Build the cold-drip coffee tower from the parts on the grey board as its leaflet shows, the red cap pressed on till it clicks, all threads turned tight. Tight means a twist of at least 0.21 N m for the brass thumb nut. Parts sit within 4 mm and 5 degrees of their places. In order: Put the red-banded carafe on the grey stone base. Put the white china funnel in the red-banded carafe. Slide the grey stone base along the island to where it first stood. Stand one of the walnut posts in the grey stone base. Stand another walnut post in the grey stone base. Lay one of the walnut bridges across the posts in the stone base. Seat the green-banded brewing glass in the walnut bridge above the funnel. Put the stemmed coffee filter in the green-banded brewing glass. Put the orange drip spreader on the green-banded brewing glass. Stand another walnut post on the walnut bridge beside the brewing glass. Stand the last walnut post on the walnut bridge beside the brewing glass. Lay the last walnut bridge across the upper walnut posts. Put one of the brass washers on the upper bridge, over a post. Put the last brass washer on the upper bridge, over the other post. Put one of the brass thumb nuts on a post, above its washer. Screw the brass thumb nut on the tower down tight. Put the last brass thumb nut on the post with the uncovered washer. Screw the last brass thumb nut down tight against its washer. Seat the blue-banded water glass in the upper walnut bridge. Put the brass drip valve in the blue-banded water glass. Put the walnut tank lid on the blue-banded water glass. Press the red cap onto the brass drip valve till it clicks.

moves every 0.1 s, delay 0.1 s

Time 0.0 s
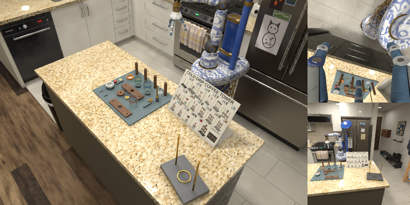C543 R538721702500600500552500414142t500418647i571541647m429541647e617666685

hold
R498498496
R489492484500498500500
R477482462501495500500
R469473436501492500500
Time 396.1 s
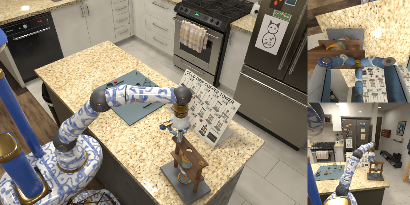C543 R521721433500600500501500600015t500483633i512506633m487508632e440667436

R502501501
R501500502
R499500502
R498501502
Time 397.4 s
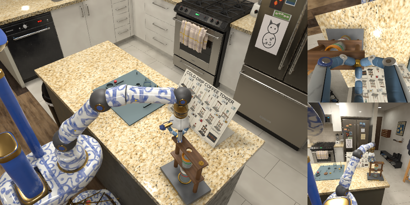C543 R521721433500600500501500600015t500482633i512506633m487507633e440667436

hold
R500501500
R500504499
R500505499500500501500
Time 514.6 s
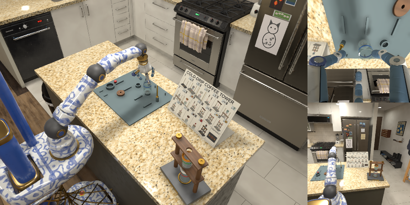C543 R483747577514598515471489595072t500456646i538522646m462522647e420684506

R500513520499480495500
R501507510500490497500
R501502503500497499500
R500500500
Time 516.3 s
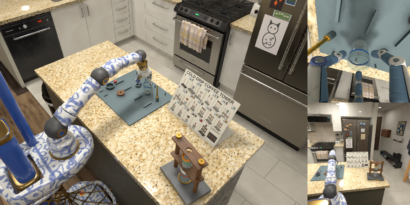C543 R483762585515597517447494585069t500458646i537521646m463521647e422694512

Rt500504500i496498500m504497500
Rt500504500i496498500m504497500
Rt500504500i496498500m505498500
Rt500504500i496498500m501500500
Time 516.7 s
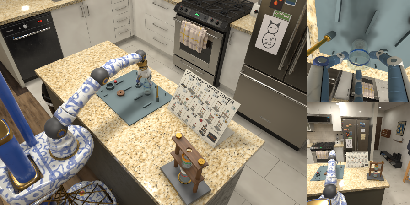C543 R483762585515597517447494585058t500464646i532519646m468518647e422694511

Rt500504500i496498500m500501500
Rt500501500i497498499m504498499
Rt500505499i492495498m511494497
Rt500509497i487492495m516490494
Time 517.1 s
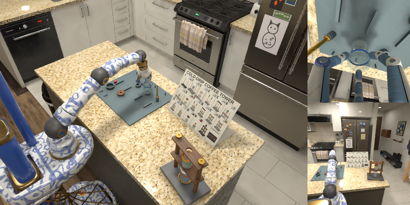C543 R483762585515597517447494585055t500465647i531518647m468518647e422694511

Rt500511497i486492495m516491495
Rm514492496
hold
Ri486494496
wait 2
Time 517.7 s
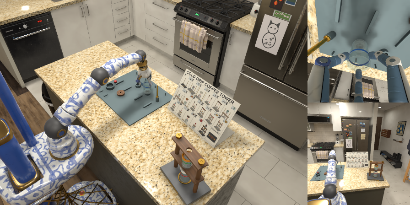C543 R483762585515597517447494585053t500466646i530517646m470517646e422694512

R500492500
R500483500
R500479500
R500481500
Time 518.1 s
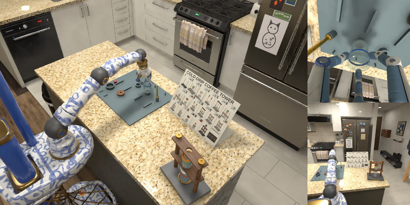C543 R483759585515597517447494585053t500466646i530517646m470517646e422693511

R500489500
hold
hold
R500499500
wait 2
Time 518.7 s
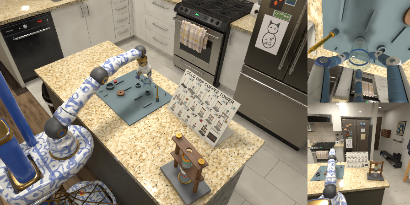C543 R483754585515597517447494585053t500466646i530517646m470517646e422693512

hold
R500494490
R500487478500501500500
R501477464500502500500
R502472455500503501500
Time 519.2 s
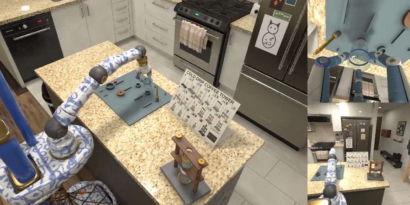C543 R483752581515597517448494585053t500466646i530517646m470517646e421688508

R505467447499505501500
R506464443499506501500
R508463441499506501500
R509463441499507501500
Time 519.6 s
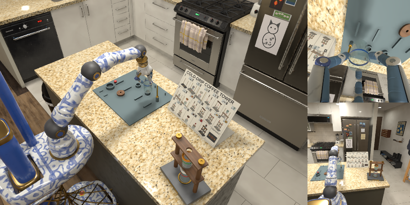C543 R485739560516597516453493588053t500466646i530517646m470517646e417671493

R510463441498508501500
R511464442498508501500
R511464442499508501500
R512463441499508500500
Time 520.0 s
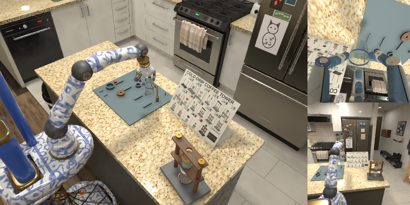C543 R488724535517598513463494593053t500466646i530517646m470517646e411662480

R512463441498508500500
R511463442499507501500
R512464442499507501500
R512464441499506500500
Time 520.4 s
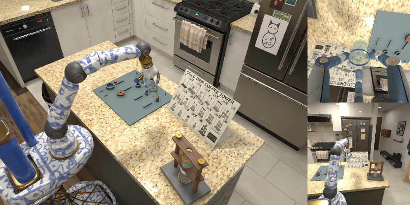C543 R493709511518598511473494596053t500466646i530517646m470517646e408657471

R510467446499505500500
R509471453499504500500
R507478465
R505485476
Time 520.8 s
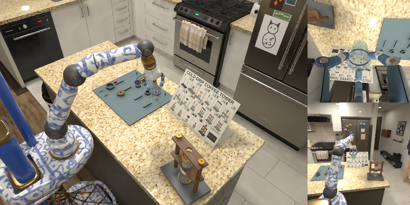C543 R496695488519598509481495598053t500466646i530517646m470517646e409657465

R502492488
hold
hold
hold
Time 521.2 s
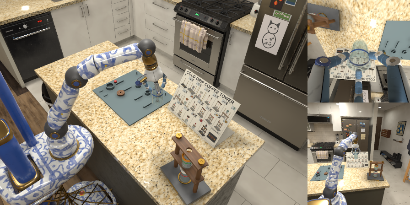C543 R497691482519598508481495598053t500466646i530517646m470517646e411658463

hold
hold
B500495500
B500485500
B500473501
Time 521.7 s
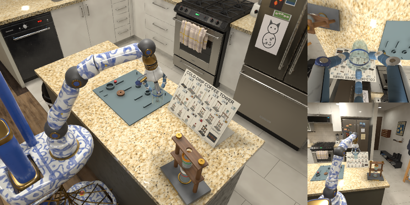C543 R498691482519598508481496598053t500466646i530517646m470517646e411658463

B500464501
B500457502
B500452502
B500449501
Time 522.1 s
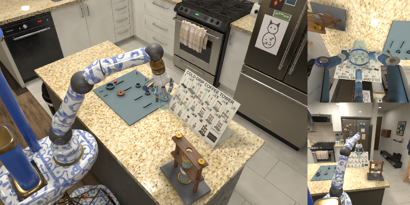C543 R505692473519598508481496598053t500466646i530517646m470517646e420658452

B500449501
B501453502
B501459502
B500467501
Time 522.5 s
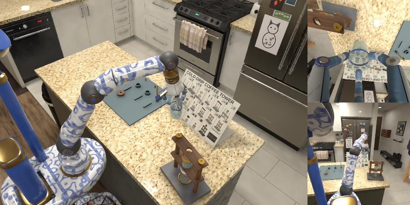C543 R521692456518598508481495598053t500466646i530517646m470517646e434658437

B500477500
B500489500
R499499502
hold
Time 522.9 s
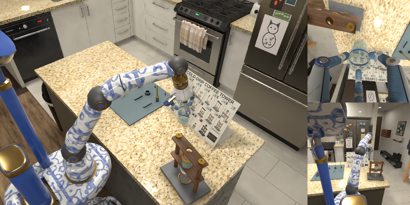C543 R527692449518598508480495598053t500466646i530517646m470517646e441658430

hold
hold
hold
hold
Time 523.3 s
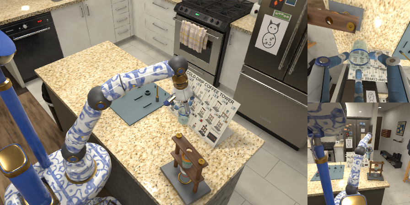C543 R527692449518598508480495598053t500466646i530517646m470517646e441658430

hold
R505498489500501500500
R510497477500503500500
R514498459500507500500
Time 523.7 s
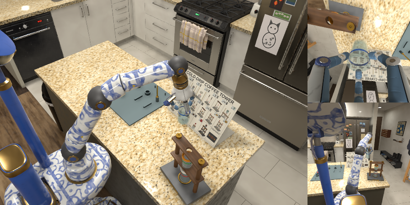C543 R528691448518598508481496598053t500466646i530517646m470517646e441658429

R513501447500510500500
R507505441501511500500
R502509445501510500500
R499509457500507500500
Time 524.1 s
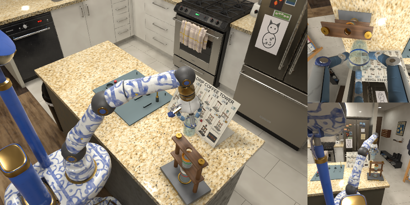C543 R532692428519598507493494600053t500466646i530517646m470517646e444660423

R498508472499504500500
R498505486
Rt500510497m515493496
hold
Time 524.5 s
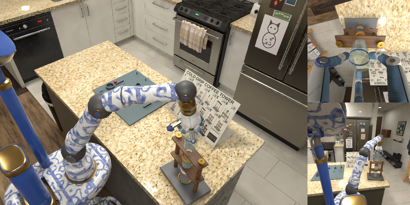C543 R532696415519598506500494600053t500466646i530517646m470517646e443659419

hold
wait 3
R500500500
R499503500
R498505500501500499500
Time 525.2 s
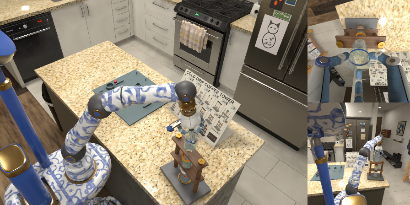C543 R532696414519598505500495600053t500466646i530517646m470518647e443659420

R498505500
R499504499
R500504500
R500505500
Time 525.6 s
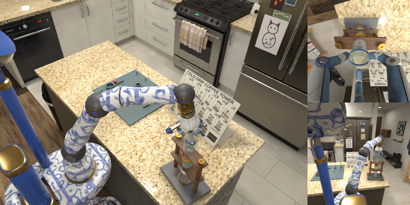C543 R531698414520598506500494600053t500466646i530517646m470518647e441658419

R500505500
R500504500
R500505500
R499505500
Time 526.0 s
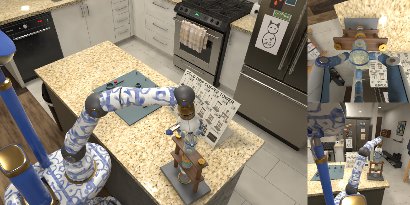C543 R531700414520598506500494600053t500466646i530517646m470518647e440657420

R499504500
R500504500
R500504500
hold
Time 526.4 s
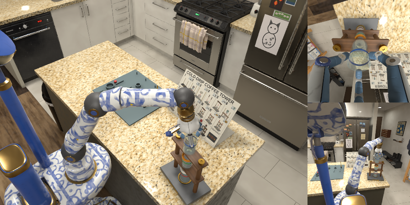C543 R531703414520598506500494600053t500466646i530517646m470518647e439657420

R500499500
hold
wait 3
Ri485494496m514492496
R500500500t500509497i488495496m512493496
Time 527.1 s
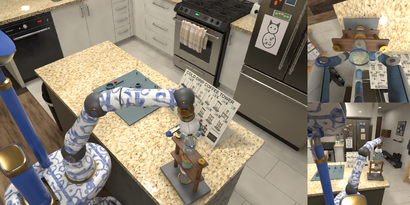C543 R531703414520598506500494600053t500466646i530517646m470518647e440657420

Rt500504499i495498499m505497499
Rt500499500i501500500m500501500
Rm499501500
Rt500498500i502501500m499501500
Rt500498500i502501500m498501500
Rt500496500i503502500m497502500
hold
R500499500t500498500i501500500m499501500
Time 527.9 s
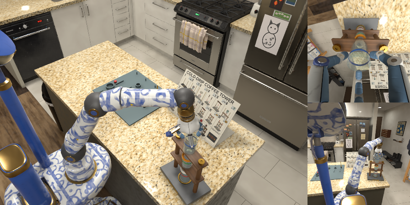C543 R531703414520598506500494600061t500462646i534520646m466520647e440657420

R500492500t500495500i504502500m496502500
R500482500t500501500i499499500m502499499
R499479503500499500500t500507500i494496500m507496499
R499481507t500511500i490494500m511494500
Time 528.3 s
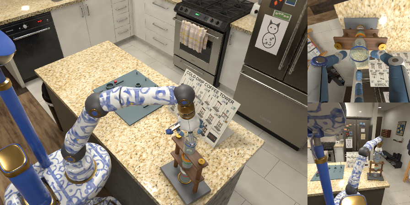C543 R531698415520598506500494600065t500460646i535520646m465521647e440658420

R497484520500497500500t500511500i490494500m510494500
R495486535500495500500t500511500i490494500m510494500
R493492551499492500500t500509500i492496500
R492500560499491500500t500503499i495497498m505497498
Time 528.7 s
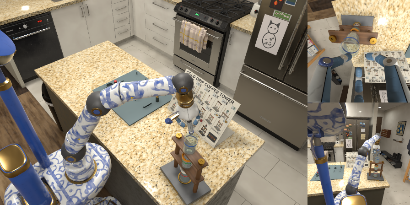C543 R530692425520598507494494600037t500474646i524513647m477514646e441658422

R490510564500489500500t500500501i499500500m500499500
R489518563500489500500t500501500i499499500m501499500
R489525561500488500500t500505499i494497499m505497499
R491529559500488500500t500501500i500500501m500500501
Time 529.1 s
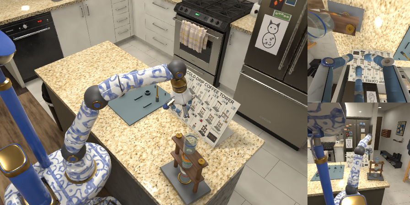C543 R526697451519598508479496598031t500476647i521512646m480512646e438656429

R491532557500488499500t500501500i500500501m500500501
R491534557501488499500t500504499i495497498m505498498
R490534557501488499500t500500501i499500500m501500500
R491534557500489499500t500502500i496498499m503498499
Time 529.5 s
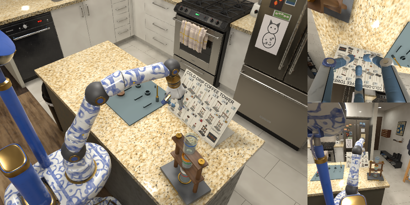C543 R523709473518598511464496593026t500479646i518511646m481511646e437657435

R490532558500490499500t500505498i493496497m507496497
R490531558501491499500t500501500i501501501m499500501
R491527554501492499500t500499501
R492523549501494499500
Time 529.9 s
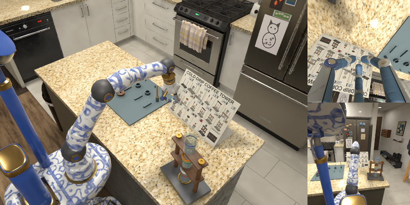C543 R519724500517598513449497586017t500483645i514508645m486508645e441661444

R494517538501496499500
R496511527i501500500
R498505514
R499502505500500500500
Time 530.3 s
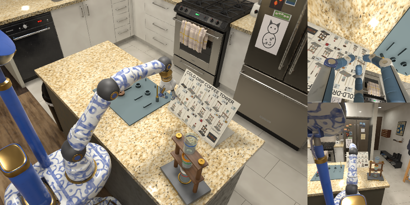C543 R517731515517597515445497584023t500480647i517510647m483510646e445666452

hold
hold
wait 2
B500502500
B500510499
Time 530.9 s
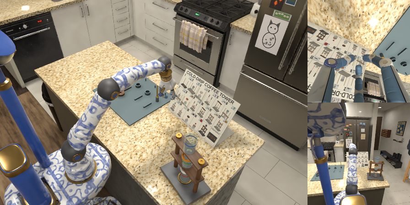C543 R517731515517597515445497584023t500480647i517510646m483510646e445667453

B500523499
B500534498
B500539498
B500538498
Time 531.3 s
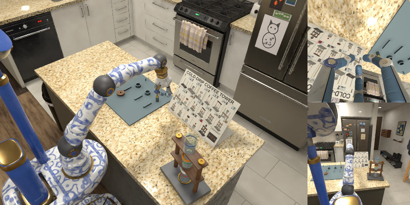C543 R510731523517597515445497584023t500480647i517510646m483510646e440667459

B500532498
B500521499
hold
hold
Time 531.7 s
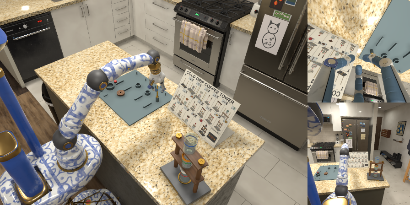C543 R503731531517597514446497584023t500480647i517510646m483510646e431667469

hold
hold
R498502512500499500500
R497506524500498500500
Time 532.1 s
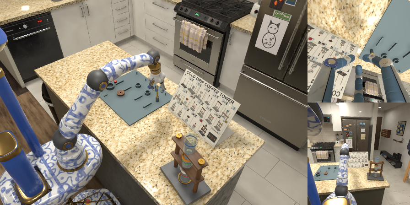C543 R503731531517597514446497584023t500480647i517510646m483510646e431667469

R495511541501496500500
R494514553501494499500
R493516557501494499500
R493517554501494499500
